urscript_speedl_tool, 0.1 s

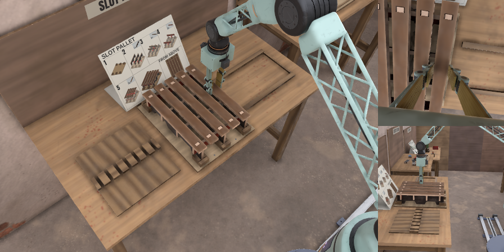R 122 1244 1073, 0 100 0, 77 0 64, 44. Base. Camera 2171, 0 83 56, 100 -1 0

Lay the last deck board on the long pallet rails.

speedl(in_tool([0.002, 0.000, 0.011, 0.00, 0.00, 0.00]), a=5)
rq_move(169)
set_base([0.000, 0.000, 0.00])
